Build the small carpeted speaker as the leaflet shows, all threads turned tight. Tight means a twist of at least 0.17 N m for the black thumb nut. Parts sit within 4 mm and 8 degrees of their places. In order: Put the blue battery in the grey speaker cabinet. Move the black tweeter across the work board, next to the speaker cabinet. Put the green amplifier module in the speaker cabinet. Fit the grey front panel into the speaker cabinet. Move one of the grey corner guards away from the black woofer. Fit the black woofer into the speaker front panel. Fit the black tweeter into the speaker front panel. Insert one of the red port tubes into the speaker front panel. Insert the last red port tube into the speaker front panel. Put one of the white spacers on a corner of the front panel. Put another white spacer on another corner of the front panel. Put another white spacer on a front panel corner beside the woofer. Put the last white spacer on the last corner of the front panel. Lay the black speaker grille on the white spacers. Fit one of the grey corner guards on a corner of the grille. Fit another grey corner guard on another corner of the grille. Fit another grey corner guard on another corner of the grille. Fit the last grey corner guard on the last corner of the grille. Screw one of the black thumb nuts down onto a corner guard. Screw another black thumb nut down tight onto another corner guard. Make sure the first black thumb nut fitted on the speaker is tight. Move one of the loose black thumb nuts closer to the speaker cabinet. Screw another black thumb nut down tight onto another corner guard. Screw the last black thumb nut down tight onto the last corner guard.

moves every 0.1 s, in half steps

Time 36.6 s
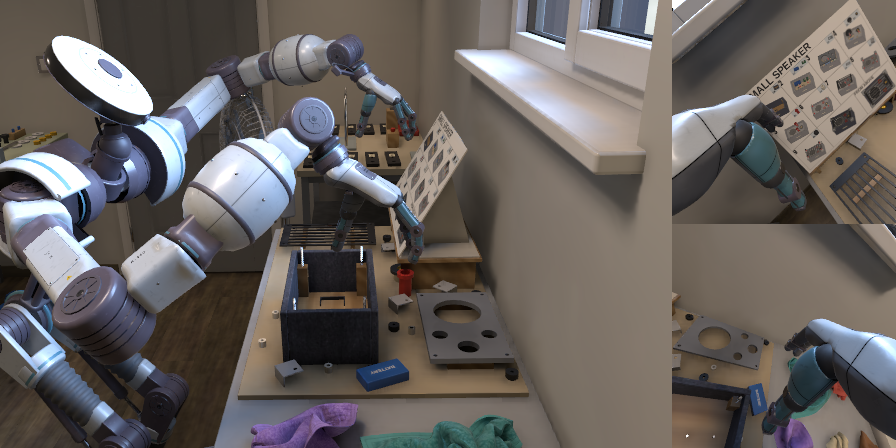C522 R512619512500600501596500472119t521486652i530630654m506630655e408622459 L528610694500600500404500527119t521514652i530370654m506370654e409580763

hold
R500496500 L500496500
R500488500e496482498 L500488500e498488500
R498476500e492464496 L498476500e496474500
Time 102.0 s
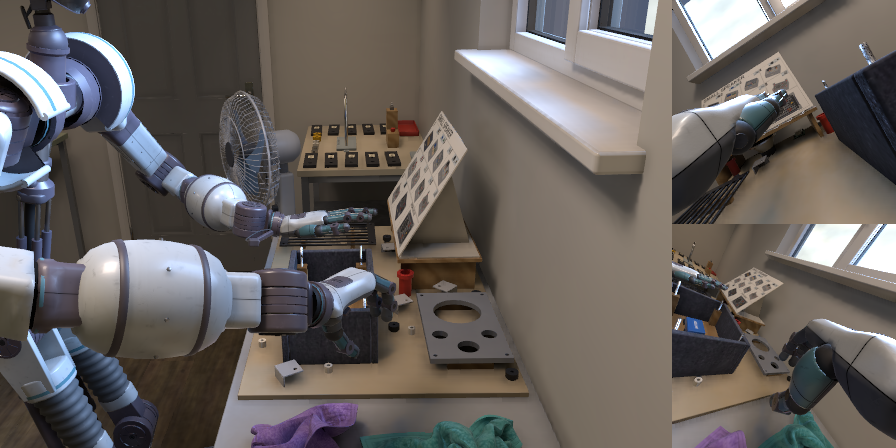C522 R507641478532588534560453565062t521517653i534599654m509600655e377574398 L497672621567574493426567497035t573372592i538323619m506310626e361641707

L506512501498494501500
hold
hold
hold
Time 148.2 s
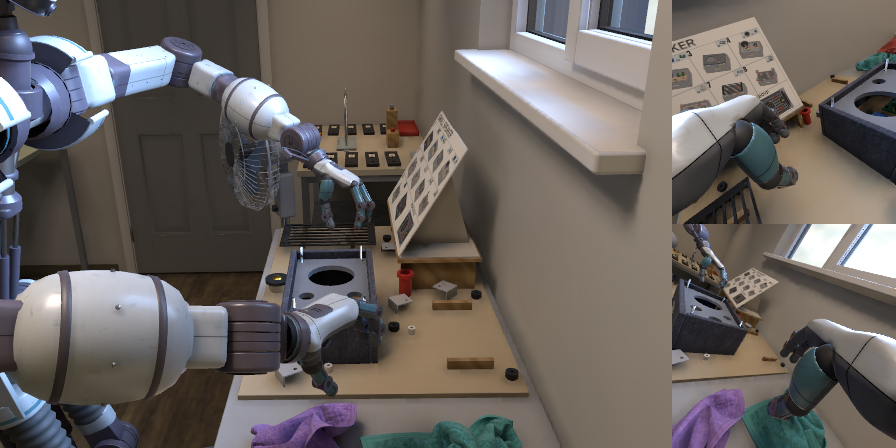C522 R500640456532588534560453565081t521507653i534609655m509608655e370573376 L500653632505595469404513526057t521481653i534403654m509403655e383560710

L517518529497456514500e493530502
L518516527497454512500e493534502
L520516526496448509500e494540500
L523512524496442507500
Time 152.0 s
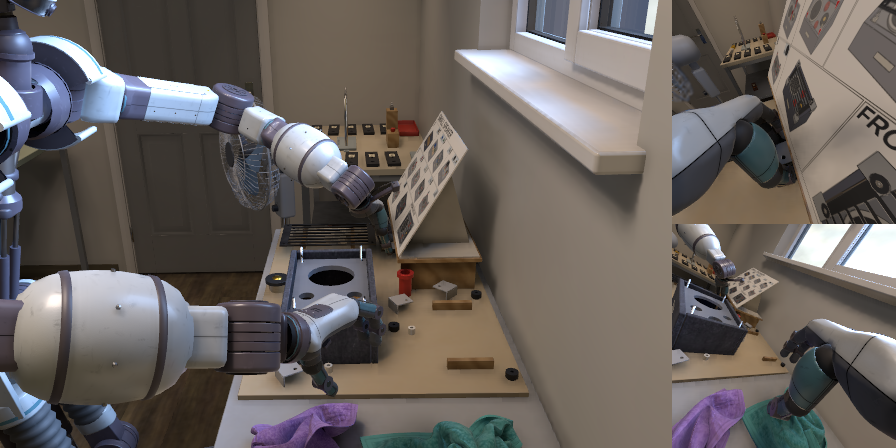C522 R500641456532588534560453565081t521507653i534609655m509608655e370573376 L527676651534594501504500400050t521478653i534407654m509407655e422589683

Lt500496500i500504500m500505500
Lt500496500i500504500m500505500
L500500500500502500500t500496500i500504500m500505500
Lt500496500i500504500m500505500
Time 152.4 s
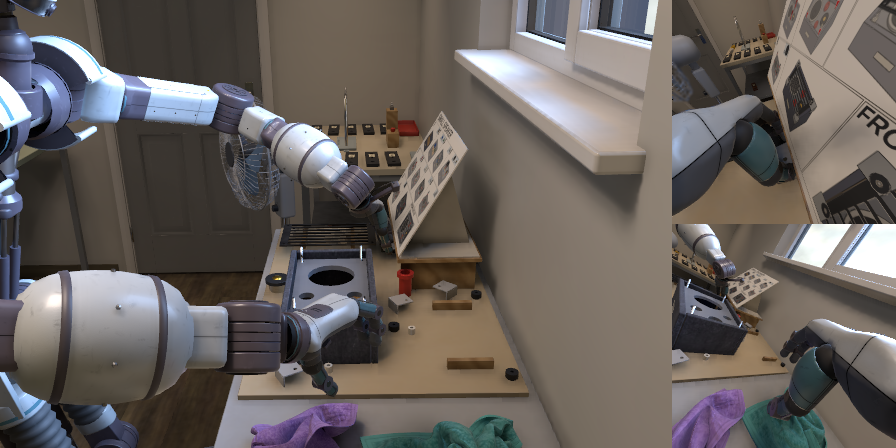C522 R500641456532588534560453565081t521507653i534609655m509608655e370573376 L527676651534594501503500400040t521473654i534412654m509413655e421589683

Lt500499500i500504500m500502500
Lt500500499i500504500m500500499
L498496500i500505500
L494478500t500491499i500501500m500504499
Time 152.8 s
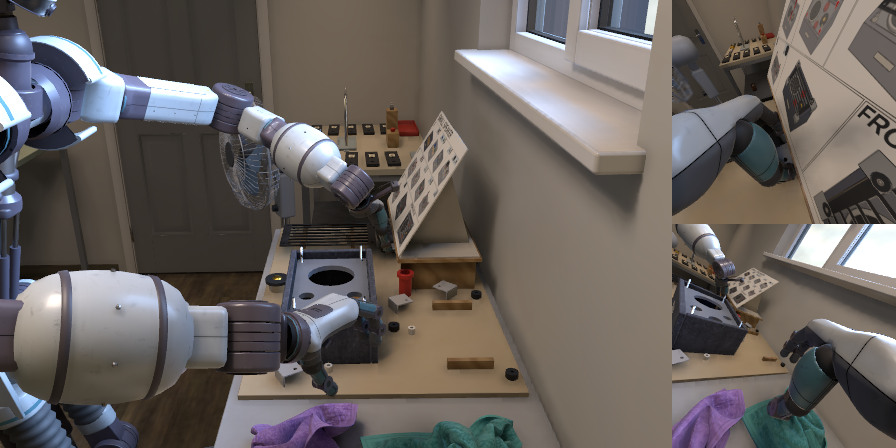C522 R500641456532588534560453565081t521507653i534609655m509608655e370573376 L527676651534594501503500400038t521473653i534416655m509413654e421588683

L488454499i500501499
L482442498500502500500t500492499m500504499
L476440498500504500500t500494499i500502499m500504499
L475440492500508500500t500501501i500501501m500501501e479468526
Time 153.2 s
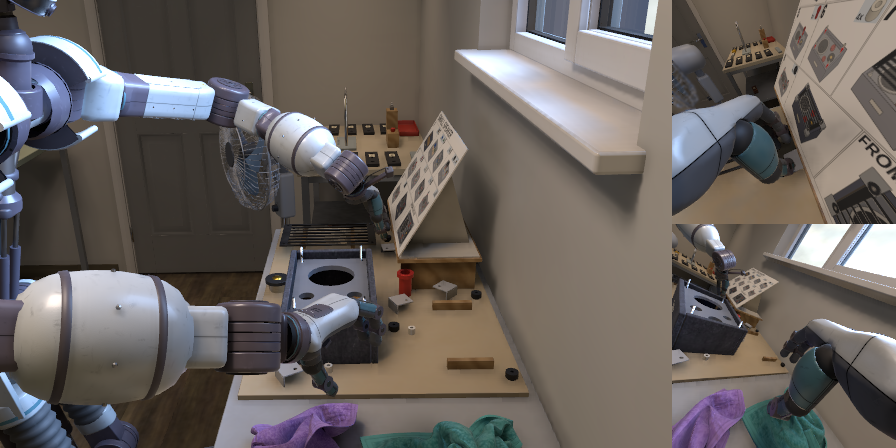C522 R500641456532588534560453565081t521507653i534609655m509608655e370573376 L523665650534594501502500400025t522464652i534418654m509418653e418584687

L475436484500510502500t500500501i500502501m500502501e482466522
L475426467500514502500t500499501i500502501m500503501e485466519
L475418451500518502500t500496500i500505500m500504500e490468516
L483420428500522500500t500496500i500505500m500504500e503470505
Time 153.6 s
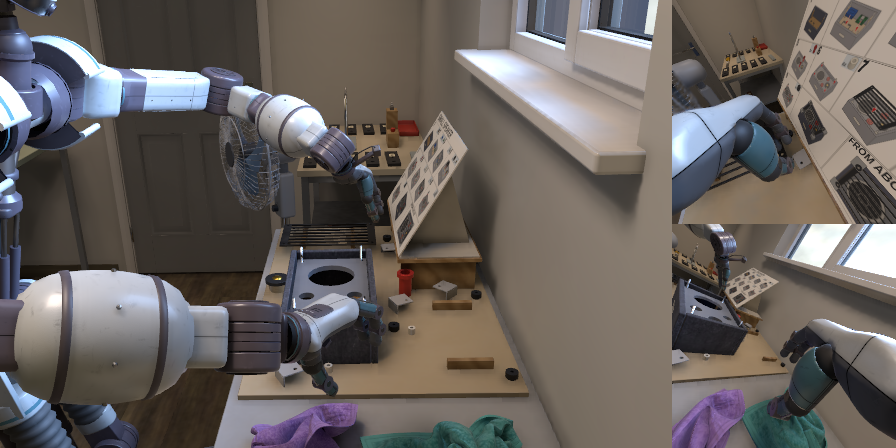C522 R500641456532588534560453565081t521507653i534609655m509608655e370573376 L518650644534594497492500400021t522462653i534420655m509422654e414577692

L491428411500526500500t500496500i500505500m500505500e516476492
L500440399500528500500t500497500i500505500e528482480
L508456393500528502500t500496500i500505500m500505500e536488470
L516470386500530502500t500496500i500506500m500505500e545494462
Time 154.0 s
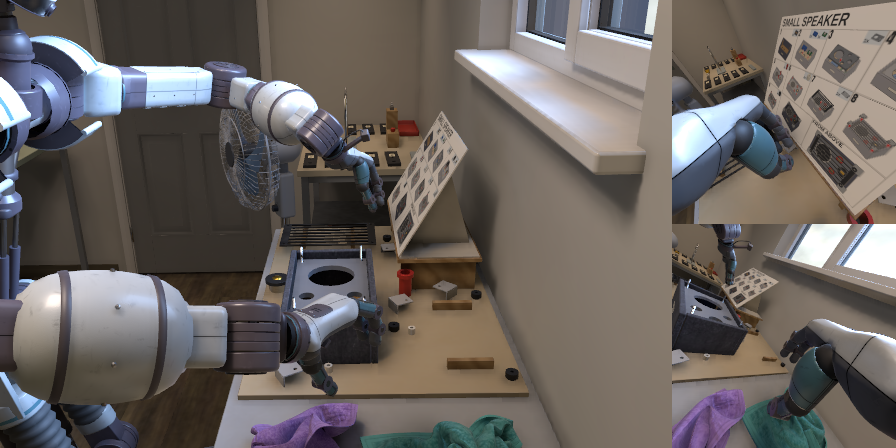C522 R500641456532588534560453565081t521507653i534609655m509608655e370573376 L517637623533594491472500404010t522458653i534427655m509427654e420573688

L523478384498532500500t500496500i500506500m500505500e547494458
L525492385498532500500t500496500i500506500m500505500e549500452
L528500387500532500500t499496500i500505500m500505500e548504448
L534510389500532500500t499496500e549508444
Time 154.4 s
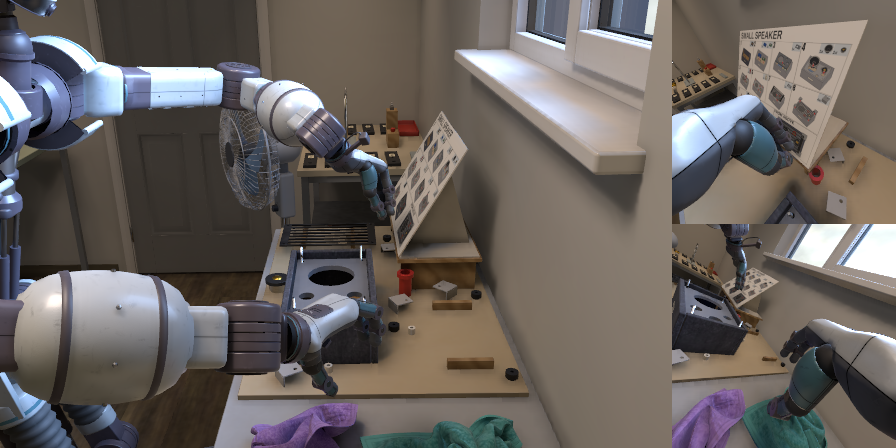C522 R500640456532588534560453565081t521507653i534609655m509608655e370573376 L523634598529594484451500413000t522453653i534434655m509433655e430573678

L537524392498530500500t500496500e547514442
L541536395498530500500t500497499i499503499m500502499e546520441
L545542400499530498500t501491497i499505498m500505498e540520438
L547558409499528498500t502484494i498508496m499508496e536528437
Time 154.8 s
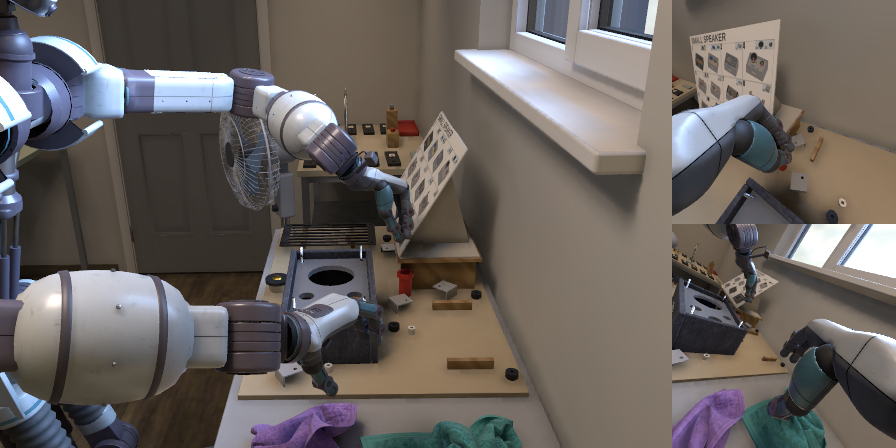C522 R500641456532588534560453565081t521507653i534609655m509608655e370573376 L531641575524594478433500426000t521450653i533437654m509436654e440576664

L550568416499526498500t502486495i498507497e532534438
L550584430498522500500t501494498i499503499m500503499e527542443
L548594446498520500500t501500500i500501500m501500500e521546448
L545596468499516498500t500501500i501500500m500499500e510546459
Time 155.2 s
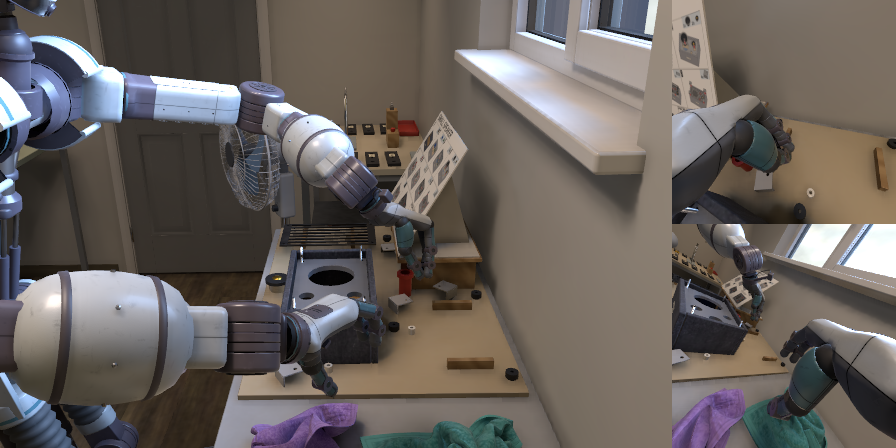C522 R500641456532588534560453565081t521507653i534609655m509608655e370573376 L542657560520594473421499439000t521449652i534437654m509437654e447584651

L537594484499512498500i500501500m499500500e504546468
L519578497499508498500e499540479
L505562503t500498500m500501500e497532489
L501534502
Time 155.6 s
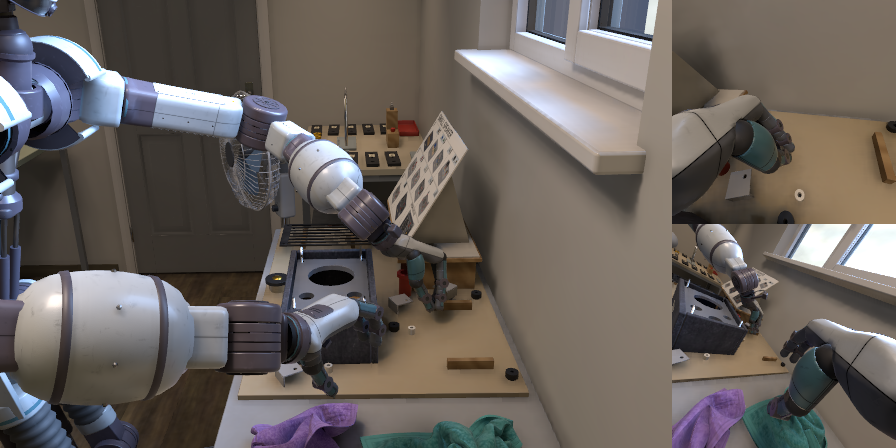C522 R500641456532588534560453565081t521507653i534609655m509608655e370573376 L547673557519594472417500444000t521450653i534437655m508436654e447592646

L500518502
L500506502
hold
hold
L500504502
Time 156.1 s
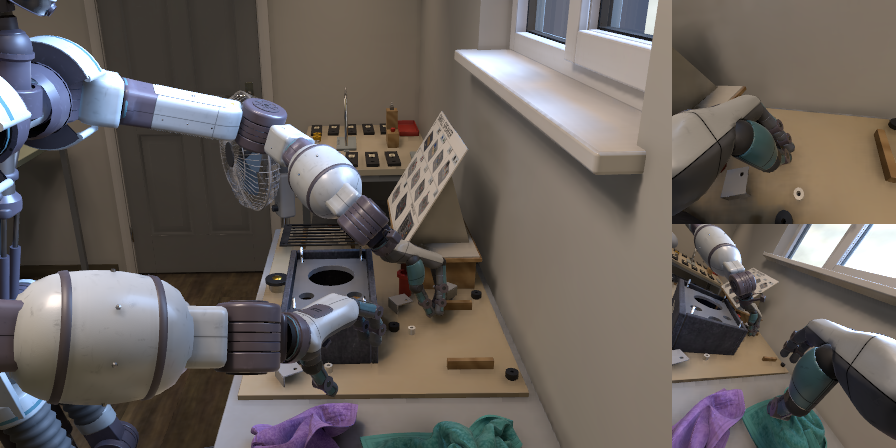C522 R500641456532588534560453565081t521507653i534609655m509608655e370573376 L547675557519594472417500444000t521450653i534437655m509436654e447593646

L500508502
hold
hold
hold
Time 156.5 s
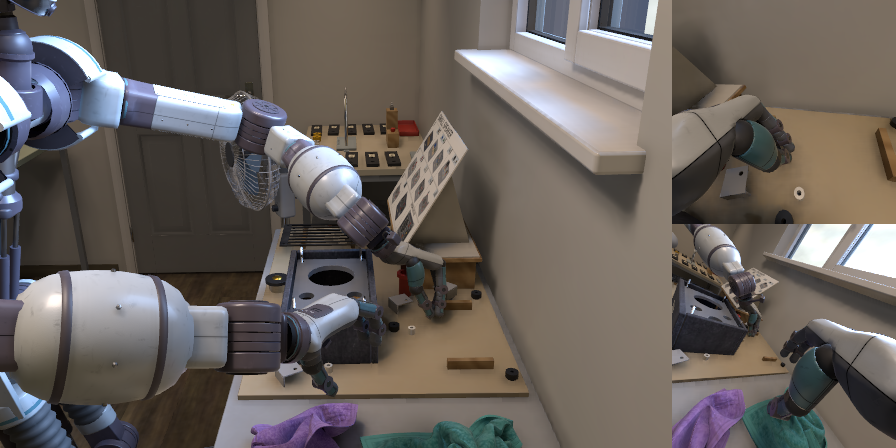C522 R500641456532588534560453565081t521507653i534609655m509608655e370573376 L547676558519594472417500444000t521450653i534437655m509436654e447593646

hold
hold
L500502500
L500504500
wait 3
L500502500
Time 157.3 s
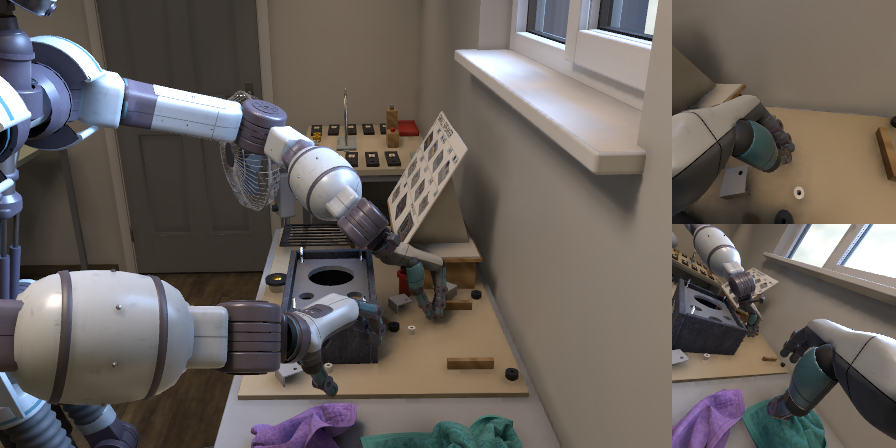C522 R500641456532588534560453565081t521507653i534609655m509608655e370573376 L547677558519594472417500444000t521450653i534437655m509436654e447594645

L500504500
hold
hold
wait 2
Lt500505500i500494500m500494500
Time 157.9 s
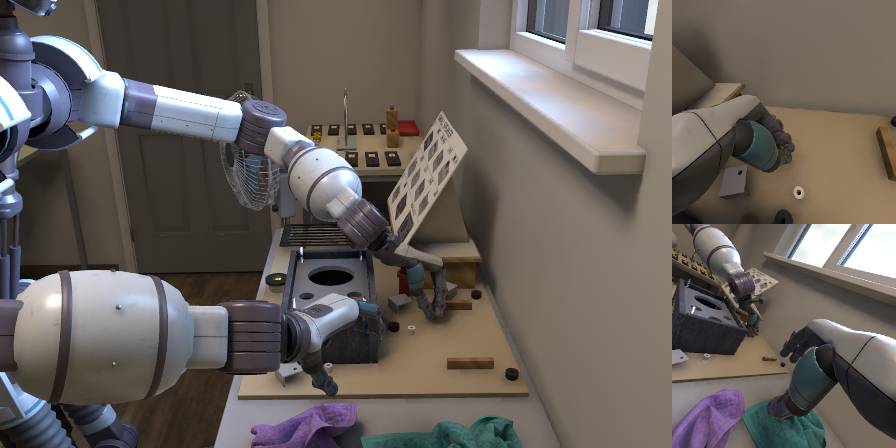C522 R500641456532588534560453565081t521507653i534609655m509608655e370573376 L547677558519594472417500444000t521450653i534436655m509436654e447594645

Lt500518501i501482501m501480501
Lt500528501i501476501m501474501
Lt500524500i500475500m500477500
Li499484499m499486499
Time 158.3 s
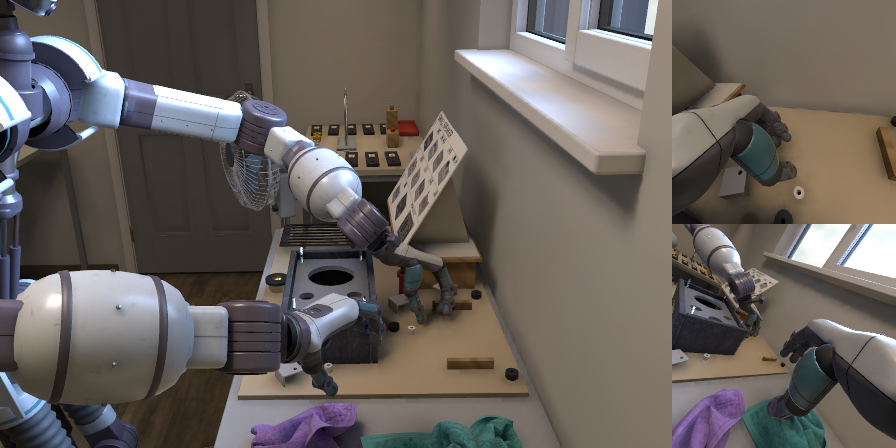C522 R500641456532588534560453565081t521507653i534609655m509608655e370573376 L547677558519594472417500444046t521476654i534410655m509409655e447594645

hold
hold
hold
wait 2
L497486503
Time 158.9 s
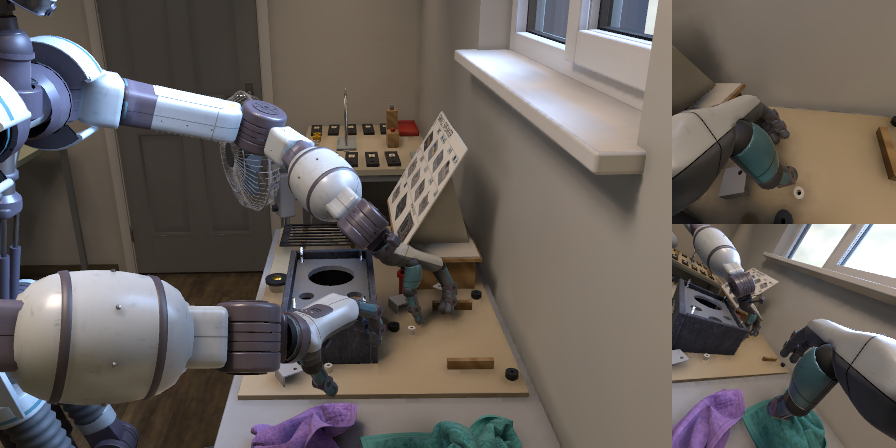C522 R500641456532588534560453565081t521507653i534609655m509608655e370573376 L547677558519594472417500444054t521479653i534405655m509405654e447594645

L494470509
L493458513
L491458512e497474520
L493470511e501478515
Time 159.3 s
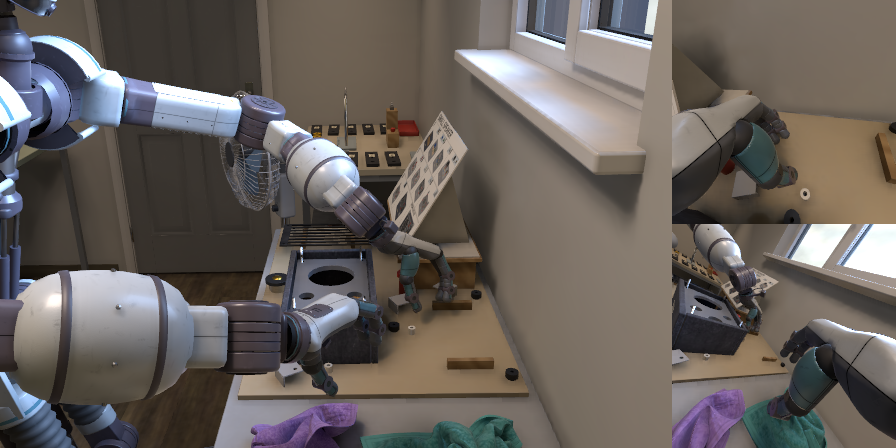C522 R500641456532588534560453565081t521507653i534609655m509608655e370573376 L545670560519594472417500444054t521479653i534405655m509405654e446590649

L497486505
L500500500
hold
hold
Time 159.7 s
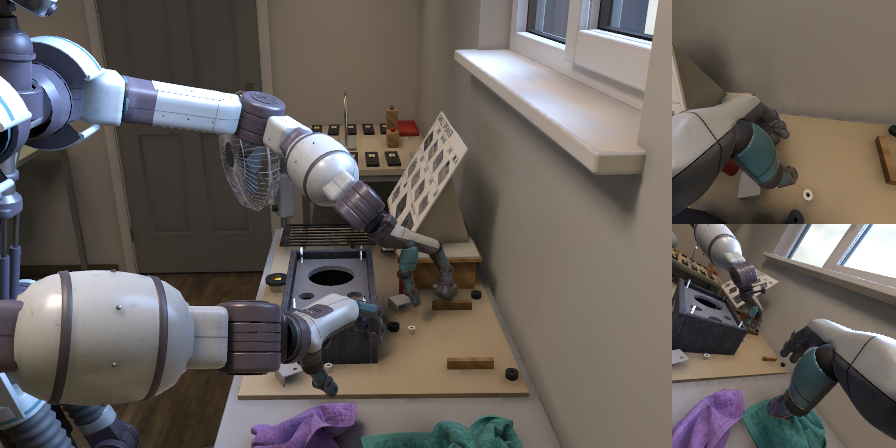C522 R500641456532588534560453565081t521507653i534609655m509608655e370573376 L545668560519594472417500444054t521479653i534405655m509405654e446589650

hold
hold
hold
L484478513502500499500
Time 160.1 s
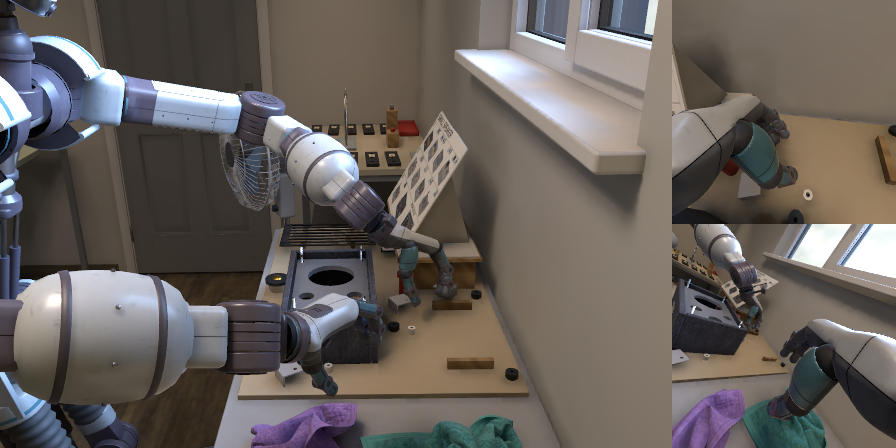C522 R500641456532588534560453565081t521507653i534609655m509608655e370573376 L544668560519594472417500444054t521479653i534405655m509405654e446589650

L467454525505502495500
L453430540506504491500e475462560
L442424550509506490500e467456568
L436422558511506488500e459454574
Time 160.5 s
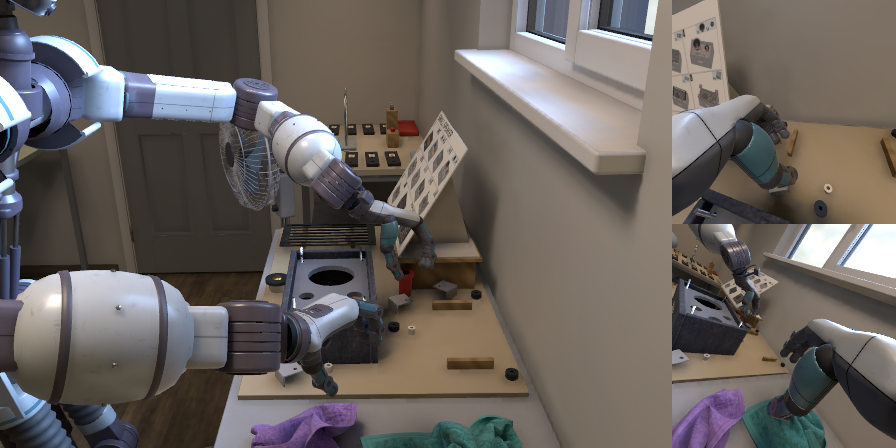C522 R500640456532588534560453565081t521507653i534609655m509608655e370573376 L534653569525594476416509446054t521479653i534405655m509405654e441582662

L435426562514508487500e452458577
L434436568514508485500e445464579
L434442574516510483500e437468581
L434448583516510483500e428472583
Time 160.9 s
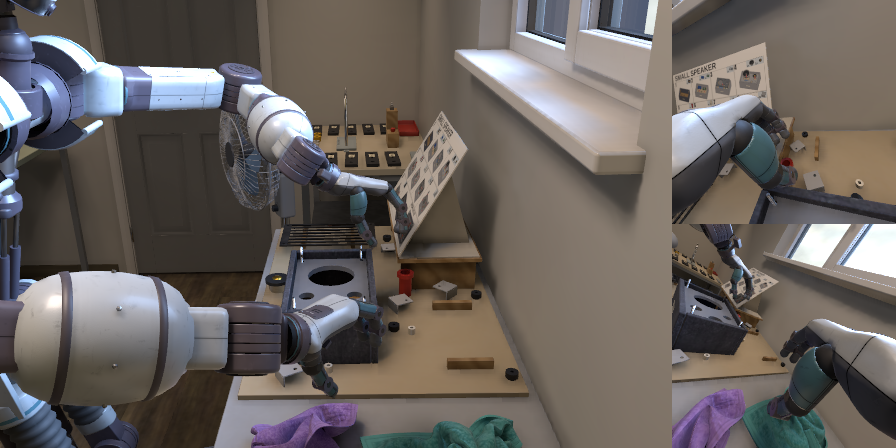C522 R500641456532588534560453565081t521507653i534609655m509608655e370573376 L521639584535592485415525454054t521479653i534405655m509405654e429574678

L435456589517510482500e418476583
L434472593517510482500e407484582
L439482598517510482500e398490580
L442500601517510482500e391498574
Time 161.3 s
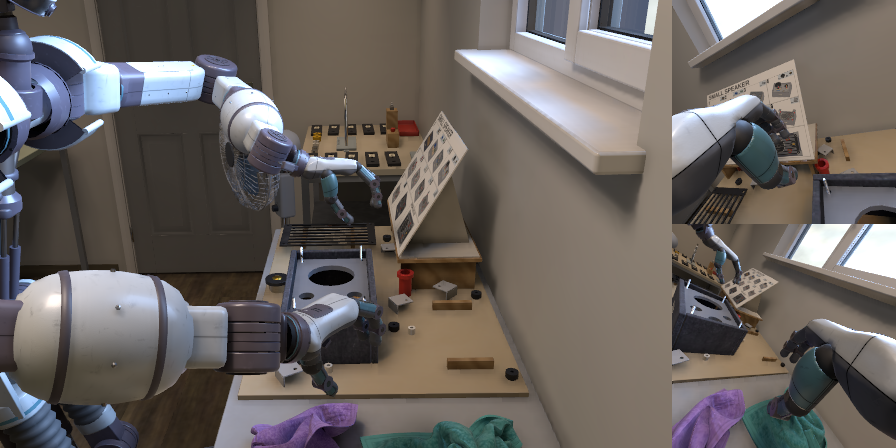C522 R500641456532588534560453565081t521507653i534609655m509608655e370573376 L508633604547588493417542464054t521479653i534405655m509405654e410571695

L447514604515510481500e384502568
L456530604515508481500e389504559
L462546602515508483500e398506547
L472560596512508484500e411510536
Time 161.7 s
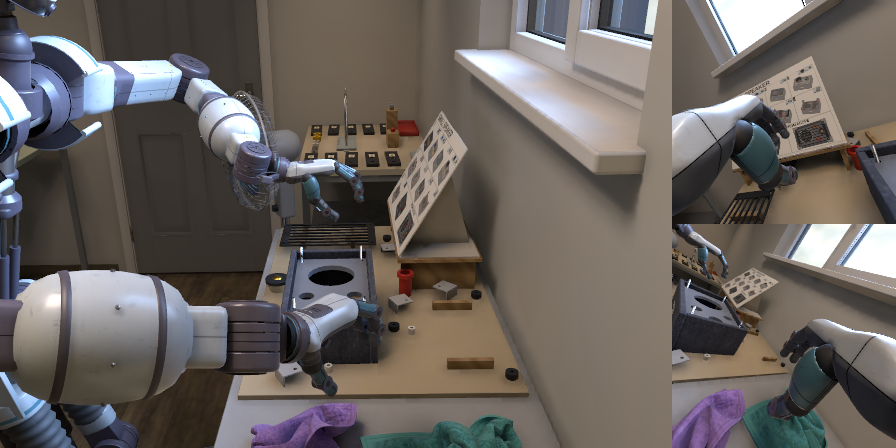C522 R500641456532588534560453565081t521507653i534609655m509608655e370573376 L499640626558581499421556475054t521479653i534405655m509405654e388572708

L481572592512508484500e430512524
L490580582510508486500e456514512
L497582569509506488500
L502568550506504491500
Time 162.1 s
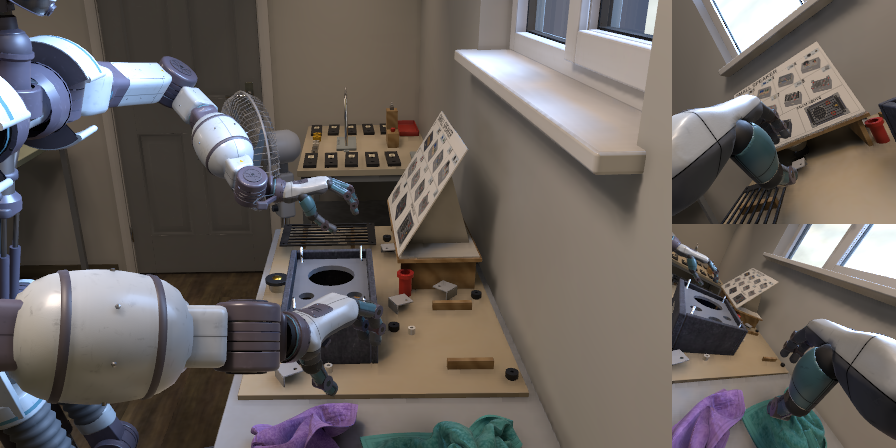C522 R500641456532588534560453565081t521507653i534609655m509608655e370573376 L497655643566575502426565483054t521479653i534405655m509405654e377574711

L504554534503502495500
L504526517
L501508504
L500500500
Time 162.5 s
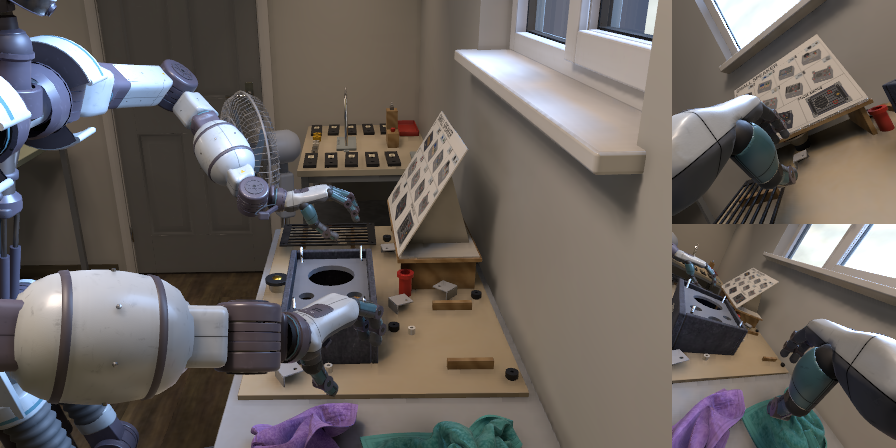C522 R500641456532588534560453565081t521507653i534609655m509608655e370573376 L498660646567574502427567484054t521479653i534405655m509405654e377577711

hold
Li500499500
Lt519493501i501487500m500494502
Lt551466492i502460494m500474504
Lt565440472i503434477m499445497
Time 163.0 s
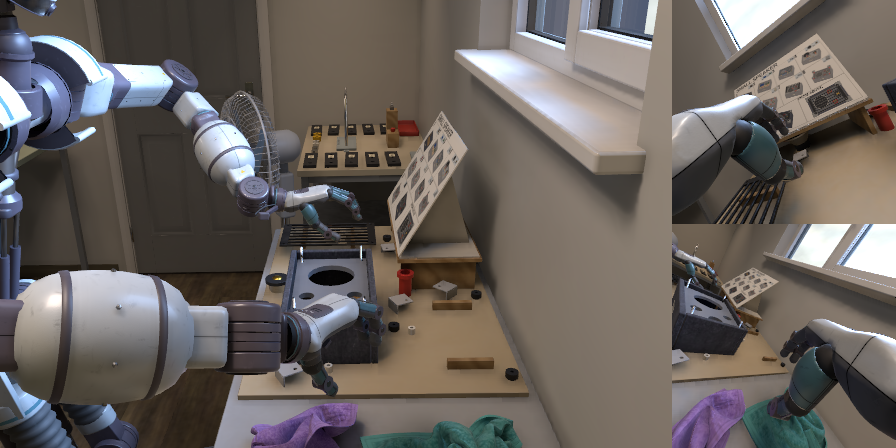C522 R500641456532588534560453565081t521507653i534609655m509608655e370573376 L498660646567574502427567484058t544470654i535389654m509396657e377577711

Lt545421452i502440471m498427481
Lt501422444i502460473m498442475
Lt482448462i501483484
Lt485477483i500493492m499487489
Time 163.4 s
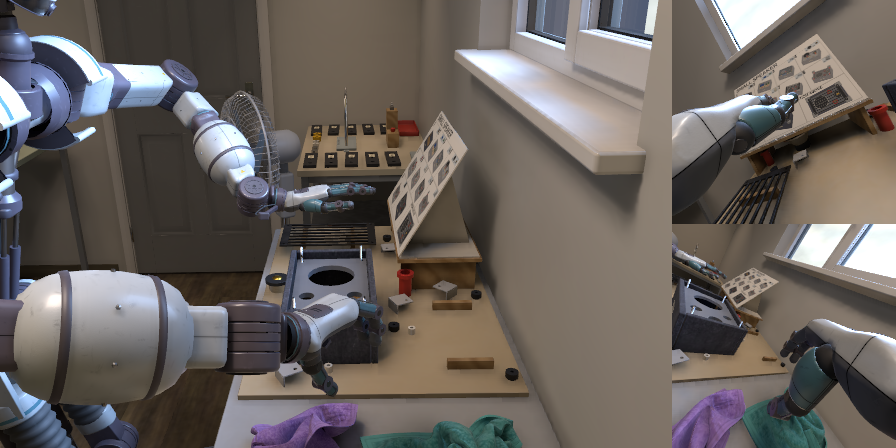C522 R500641456532588534560453565081t521507653i534609655m509608655e370573376 L498660646567574502427567484035t581378595i538326623m507321635e377577711

Lt492493496m499491491
L500504500t496499500m500493493
L500526500t499500500
L500552500t498500501i500501501m500498498
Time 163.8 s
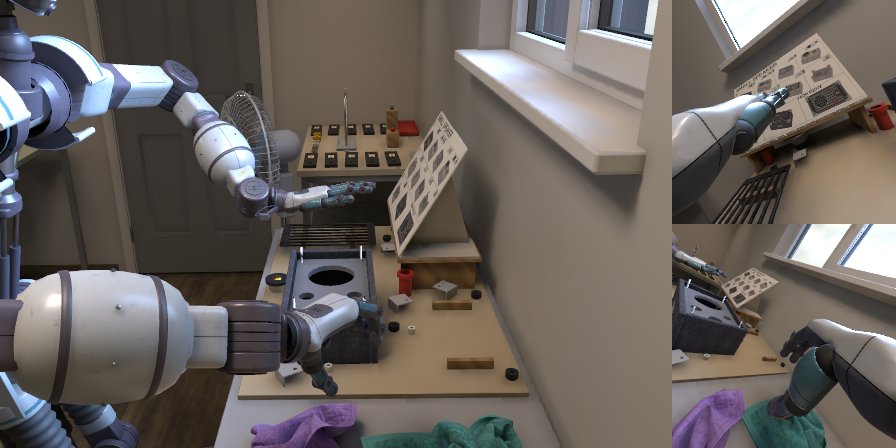C522 R500641456532588534560453565081t521507653i534609655m509608655e370573376 L498662646567574503427567484036t576373591i537323619m506311626e378577711

L500558498e528522488
L502548500t498499500i500499500e525516490
L502528499
L500514502t499499500
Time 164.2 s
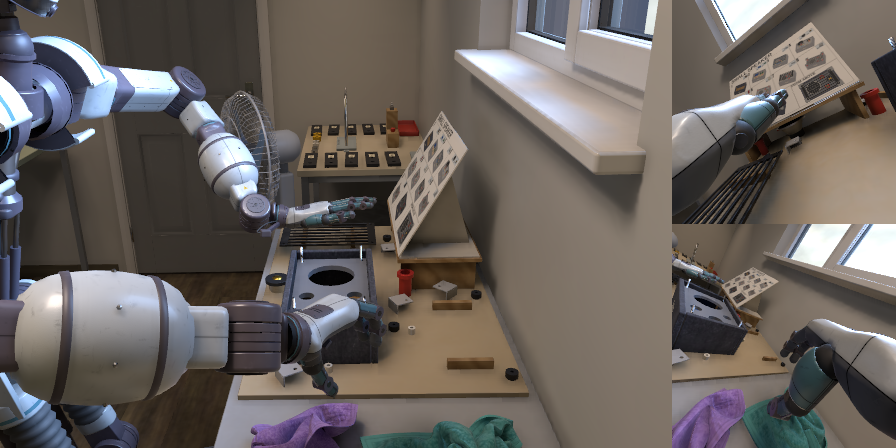C522 R500641456532588534560453565081t521507653i534609655m509608655e370573376 L498672646567574502427567484035t573372592i537323619m506310626e382581708

hold
L498500500
Lt498499500
Lt496499500
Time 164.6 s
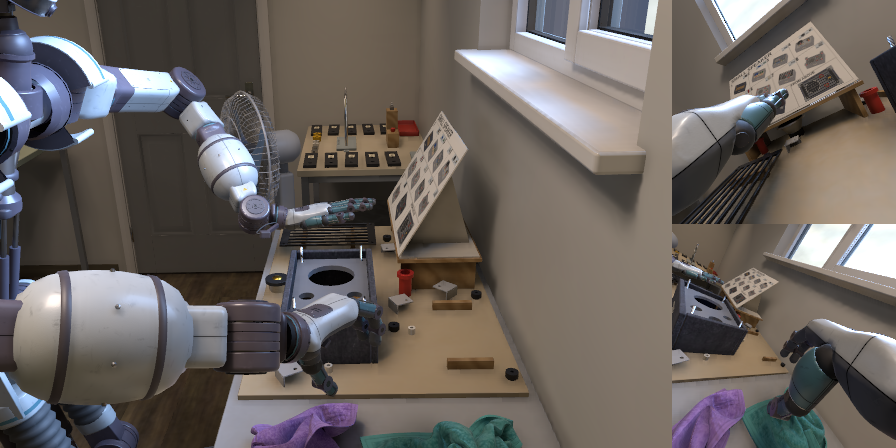C522 R500641456532588534560453565081t521507653i534609655m509608655e370573376 L498673646567574503427567484035t574372591i537322619m506310626e382582708

hold
Lt501501500e494506500
Lt502501500e487512501
Le483516502
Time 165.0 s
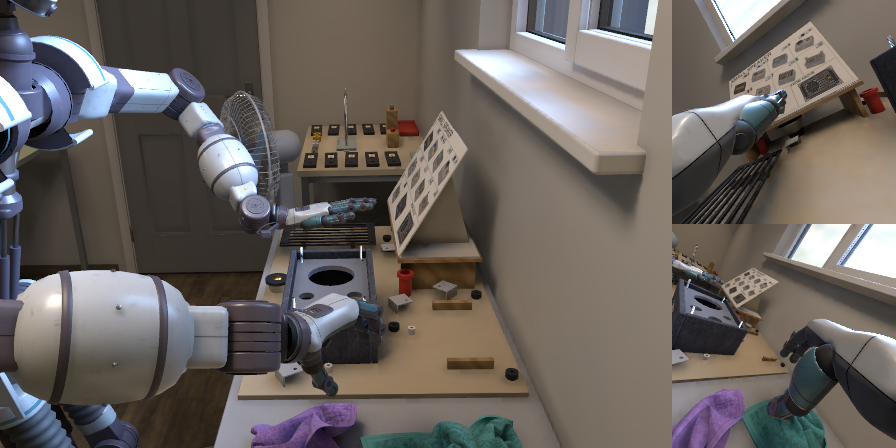C522 R500641456532588534560453565081t521507653i534609655m509608655e370573376 L498673646567574503427567484035t572372591i537322619m506310626e381583708

Le485516502
Le485516502
hold
hold
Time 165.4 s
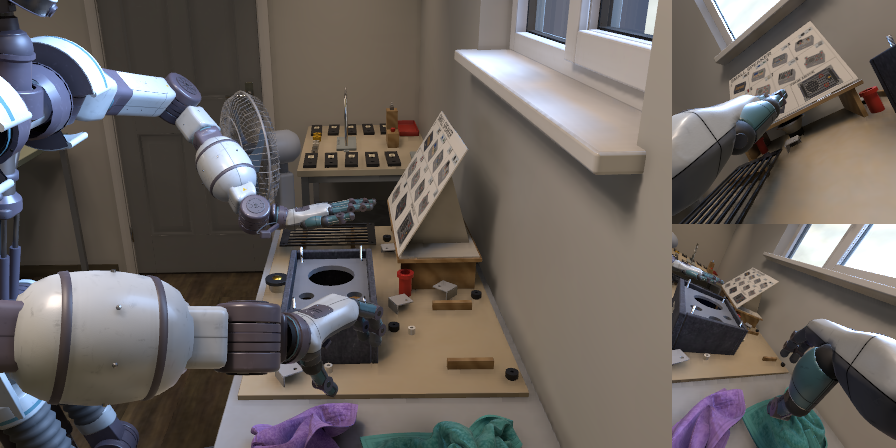C522 R500641456532588534560453565081t521507653i534609655m509608655e370573376 L498673646567574503427567484035t572372591i537322619m506310626e378586709

hold
hold
Li497512512m500514513
hold
Li498511511m500513511
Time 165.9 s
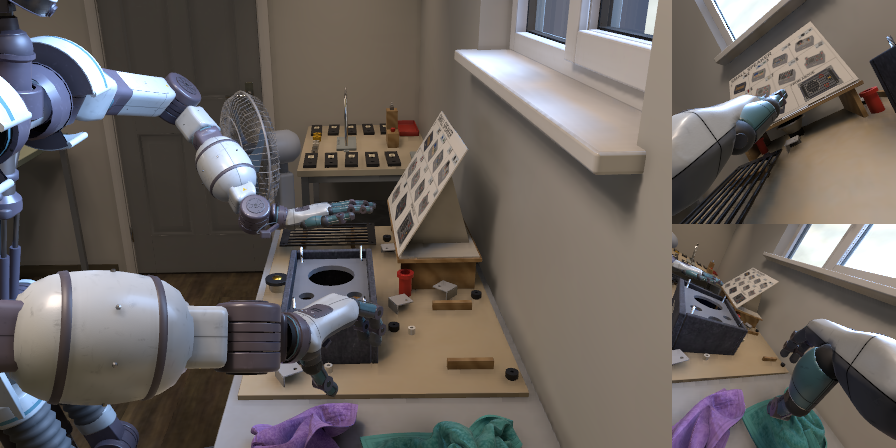C522 R500641456532588534560453565081t521507653i534609655m509608655e370573376 L498673646567574503427567484025t572372591i535332629m506321636e378586709

Li499506506m500509506
Li500504504
hold
hold
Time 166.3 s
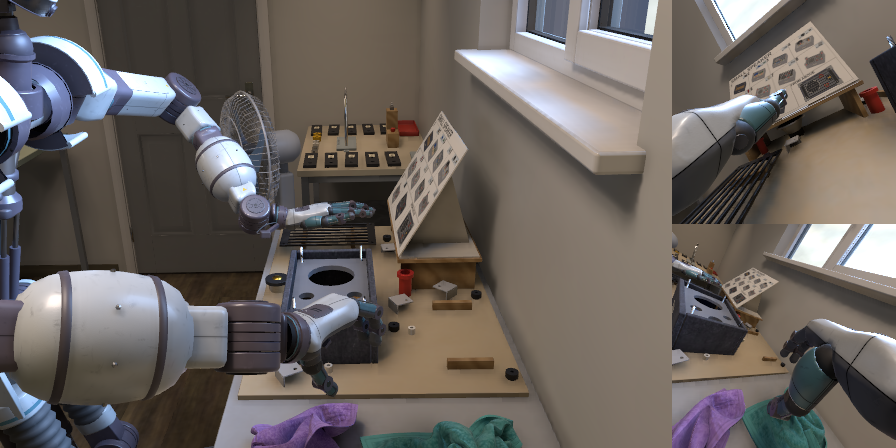C522 R500641456532588534560453565081t521507653i534609655m509608655e370573376 L498673646567574503427567484018t573372592i534338635m506330642e378586709

hold
hold
L516522502505498514500
L534546504510496525500
L546554505512494528500
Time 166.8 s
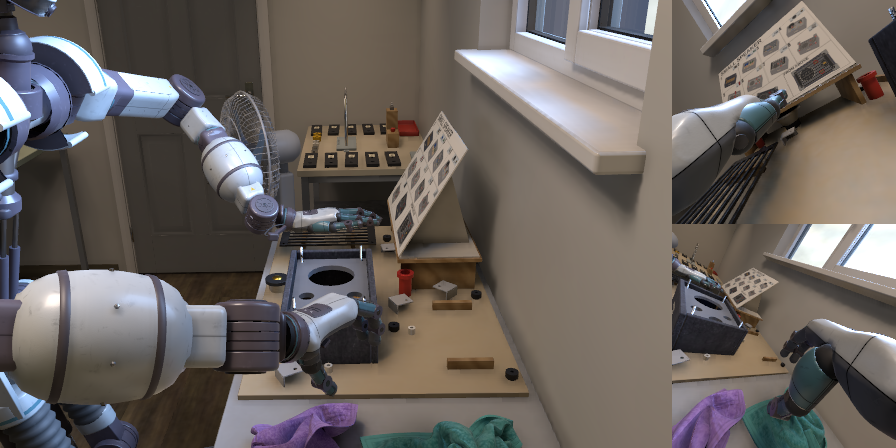C522 R500641456532588534560453565081t521507653i534609655m509608655e370573376 L502679647558581507420559485018t573372592i535338635m506330642e382587707

L548554506510494525500
L554544505506492516500
L559534504502492507500
L559528504500492502500e549520469
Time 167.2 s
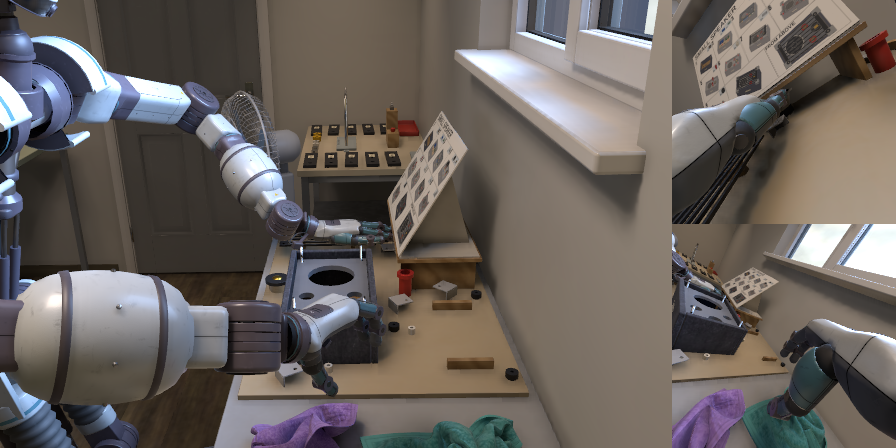C522 R500641456532588534560453565081t521507653i534609655m509608655e370573376 L514688648549586513416551483018t573372592i535338635m506330642e392591702

L555522503500494500500e544516472
L551512500499496496500e535516476
L543508500498496493500
L527502500
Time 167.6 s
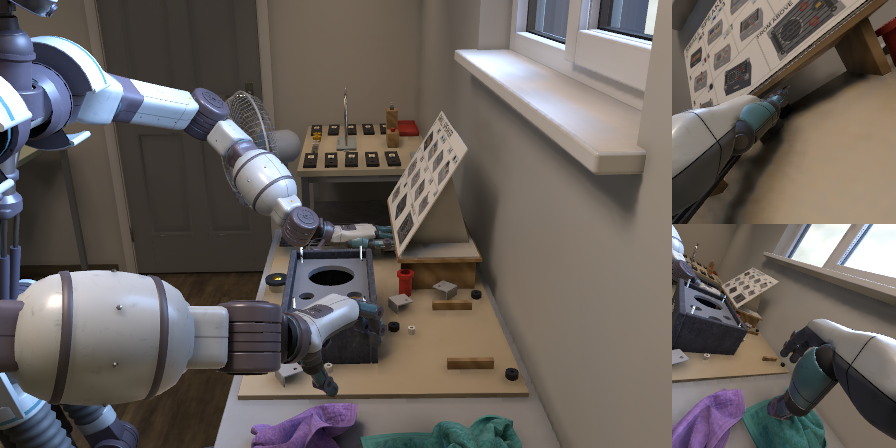C522 R500641456532588534560453565081t521507653i534609655m509608655e370573376 L524691649551585513418553479017t573372592i535338635m506331643e400595697

L508500500m499499499
Lm499497498
Lm499495497
Lm500495496
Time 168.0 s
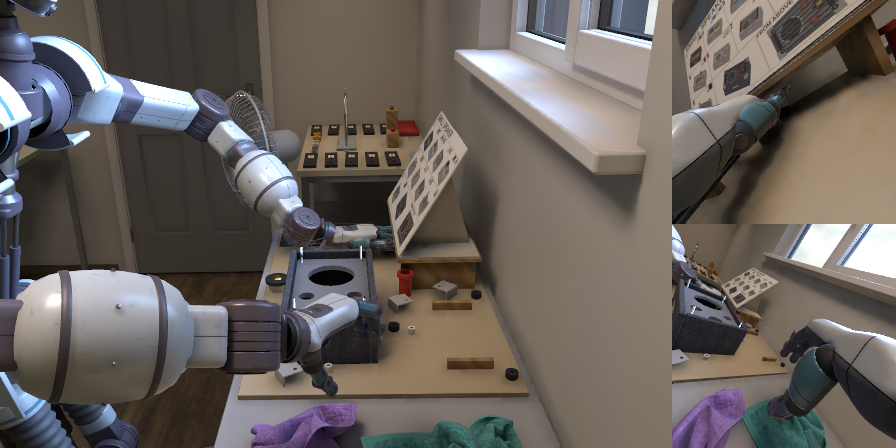C522 R500641456532588534560453565081t521507653i534609655m509608655e370573376 L524691649551585513418553479018t573372592i535338635m505330642e401595696

Li498502502m500506504
L500498500
hold
Li499505504
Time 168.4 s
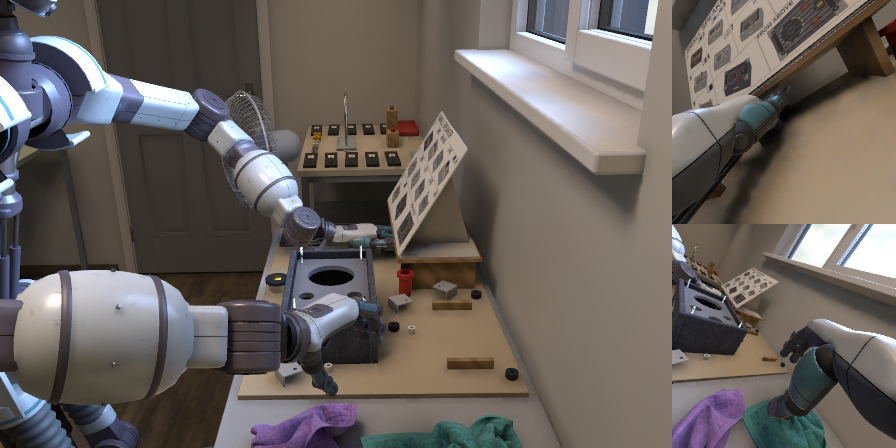C522 R500641456532588534560453565081t521507653i534609655m509608655e370573376 L524691649551585513418553479014t573372592i533340637m505336646e401595696

Li500505504m501502501
Li500505504
Li500506504
Li499506504
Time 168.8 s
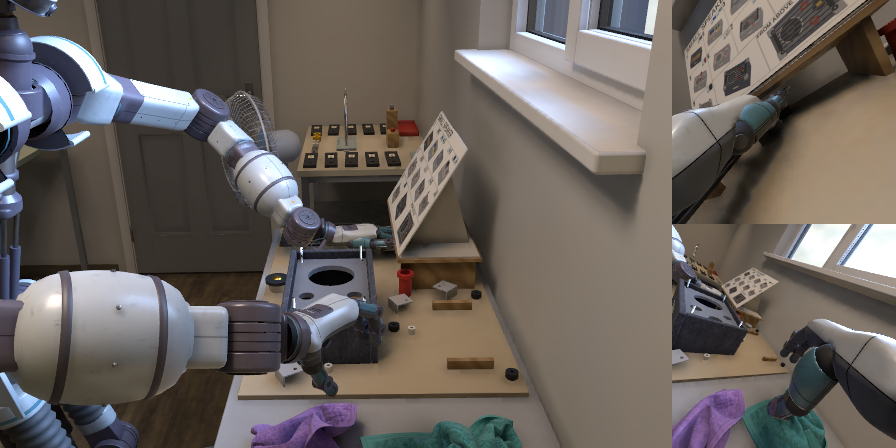C522 R500641456532588534560453565081t521507653i534609655m509608655e370573376 L524691649551585513418553479009t573372592i532348642m506338647e401595696

hold
Li500505503
Li500506503
hold
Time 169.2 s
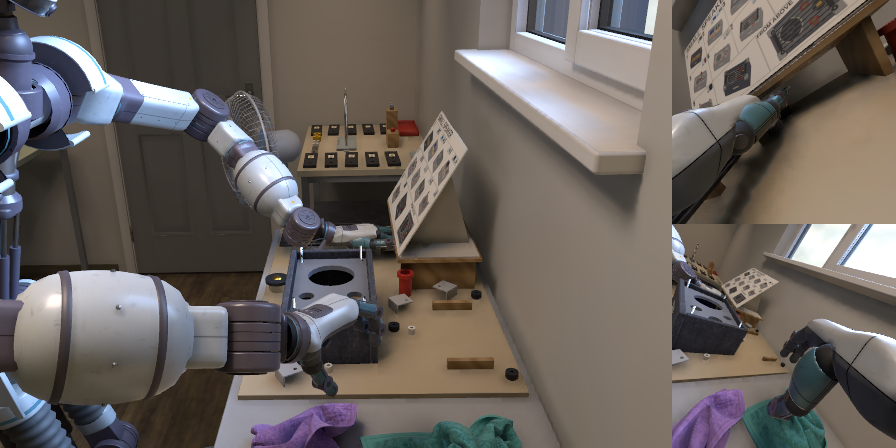C522 R500641456532588534560453565081t521507653i534609655m509608655e370573376 L524691649551585513418553479005t573372592i532356647m506338647e401595696

hold
Li500502501
Li500502501
Li500502501
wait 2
L487506495501494496500
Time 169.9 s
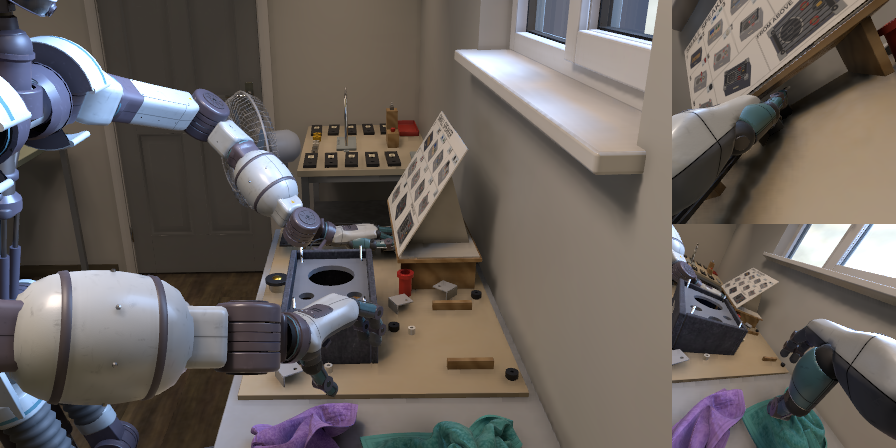C522 R500641456532588534560453565081t521507653i534609655m509608655e370573376 L524691649551585514418553479004t573372592i532358648m506338647e401595696

L472510487501486494500
L457506481500484500500i500501501
L451498480498486508500
L447496481498490510500i498503501e492490508
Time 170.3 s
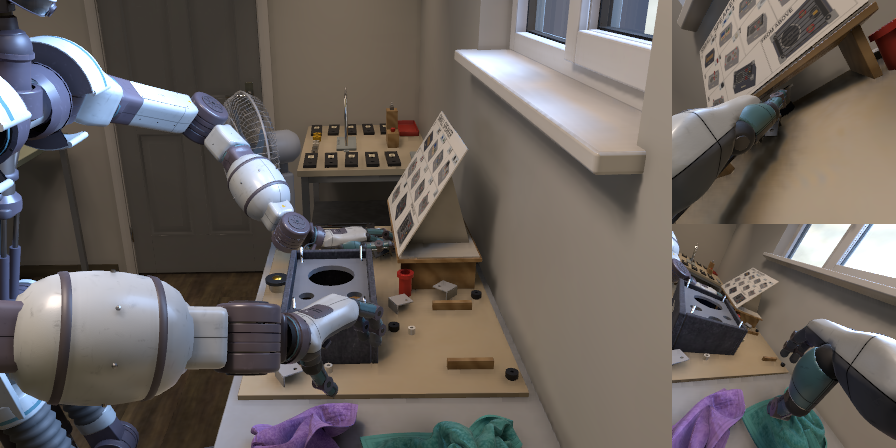C522 R500641456532588534560453565081t521507653i534609655m509608655e370573376 L515691645549585518420552471005t573372592i532355647m506338647e399598696

L445498480498494508500e489490510
L443500480i499502501e485496509
L443504480499498504500e484502508
L449504481500498502500e488504505
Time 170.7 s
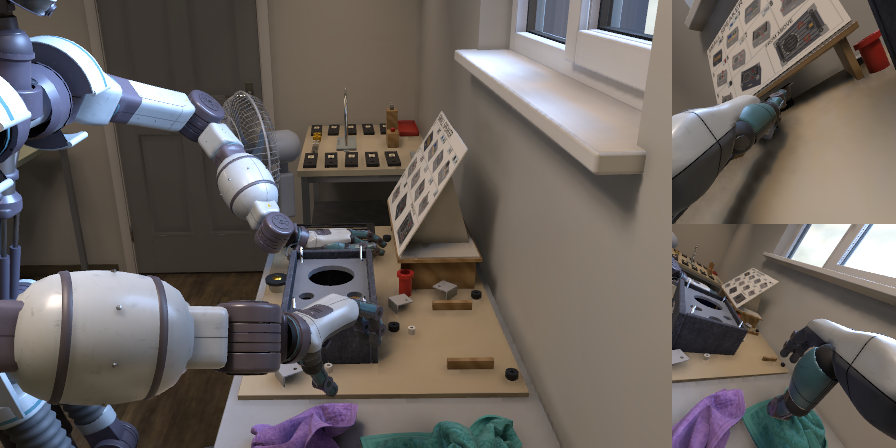C522 R500641456532588534560453565081t521507653i534609655m509608655e370573376 L504691641547587518419550468004t573372592i531358648m506338647e396596698

L457502483
L476500490500498500500
hold
hold
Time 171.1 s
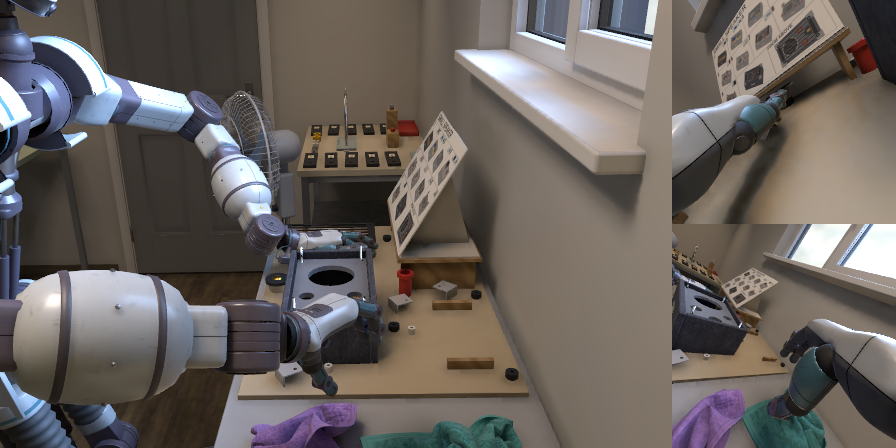C522 R500641456532588534560453565081t521507653i534609655m509608655e370573376 L499691639547586519420550468004t573372592i531358648m506338647e395597698

hold
L503466503
L505430505
L493400504e475450527
